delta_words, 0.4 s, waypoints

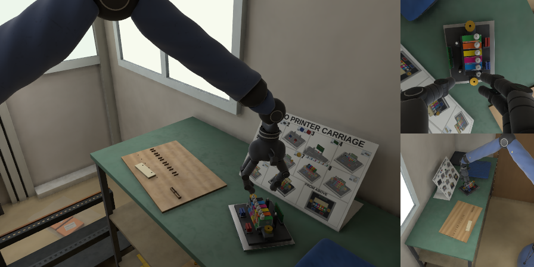R 199 614 789, -1 100 0, -100 -1 0, 50, tips 0 -37 177, 15 36 178, -15 35 178. Base. Camera 736, 0 47 88, 100 1 0

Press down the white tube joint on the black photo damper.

R right 8 down 9 away 2 tipright 1 open 1t500500500i500500501m500500500 B500500500
